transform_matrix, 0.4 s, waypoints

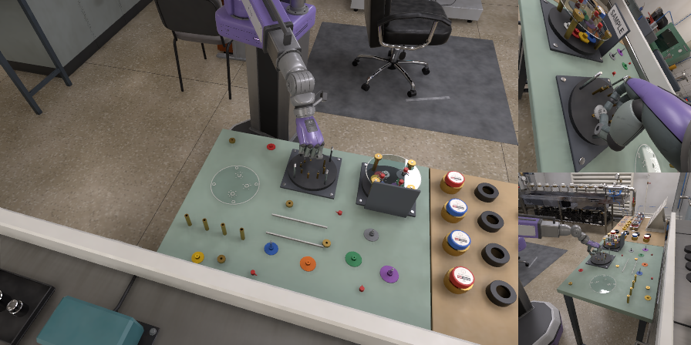R 474 508 46, 11 -8 -99, 57 82 0, 0, tips 18 37 104, 19 58 103, 6 34 78, -8 30 70, -17 31 62. Base. Camera 1157 788 852, -52 -37 -77, -54 84 -4
matrix: -0.816 0.566 0.115 0.474 0.561 0.824 -0.077 0.508 -0.138 0.002 -0.990 0.046; gripper: 0.000; thumb: 0.018 0.037 0.104; index: 0.019 0.058 0.103; middle: 0.006 0.034 0.078; ring: -0.008 0.030 0.070; little: -0.017 0.031 0.062
base: 0.000 0.000 0.000

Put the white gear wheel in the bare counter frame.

matrix: -0.816 0.566 0.116 0.474 0.561 0.824 -0.076 0.508 -0.138 0.003 -0.990 0.039; thumb: 0.018 0.039 0.103; index: 0.020 0.056 0.103; ring: -0.009 0.030 0.069; little: -0.017 0.031 0.063
